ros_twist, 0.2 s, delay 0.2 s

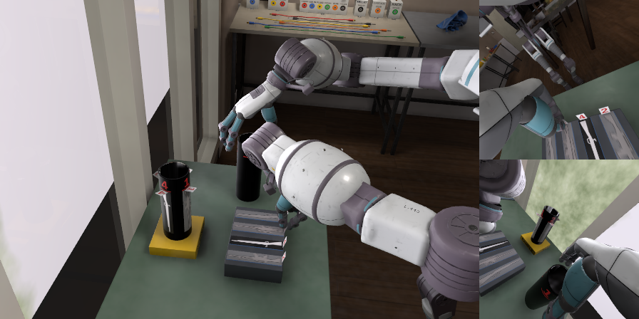R 719 -348 195, -1 -1 -100, 100 0 -1, 112, tips 22 -8 153, 30 124 155, 6 124 154. L 681 -130 77, 17 -11 -98, 98 -13 18, 0, tips 21 -49 153, 25 -65 155, 9 -54 81. Camera 1044 612 846, -24 -78 -58, -96 27 4

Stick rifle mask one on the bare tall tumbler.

right_twist: {linear: {x: 0.000, y: 0.000, z: 0.000}, angular: {x: 0.00, y: 0.00, z: 0.00}}
right_gripper: {position: 0.112}
right_thumb: {thumb_x: 0.000, thumb_y: 0.000, thumb_z: 0.000}
right_index: {index_x: 0.000, index_y: 0.000, index_z: 0.000}
right_middle: {middle_x: 0.000, middle_y: 0.000, middle_z: 0.000}
left_twist: {linear: {x: 0.007, y: 0.000, z: 0.011}, angular: {x: 0.00, y: 0.00, z: 0.00}}
left_gripper: {position: 0.000}
left_thumb: {thumb_x: -0.005, thumb_y: 0.019, thumb_z: 0.010}
left_index: {index_x: -0.005, index_y: -0.023, index_z: 0.008}
left_middle: {middle_x: 0.001, middle_y: -0.006, middle_z: -0.004}
